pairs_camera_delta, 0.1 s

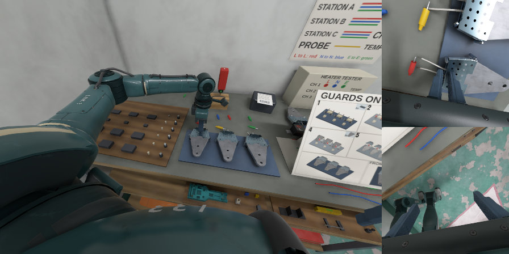R 434 225 259, 0 73 68, 87 34 -36, 110. L 47 3 587, -1 75 66, -17 65 -74, 12. Base. Head 29 43. Camera 450, 0 -73 -68

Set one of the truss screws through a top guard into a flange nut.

R: position x=+0 y=+0 z=+0 | L: position x=+0 y=-2 z=-2 rotation rx=+0.0 ry=+0.1 rz=+0.0
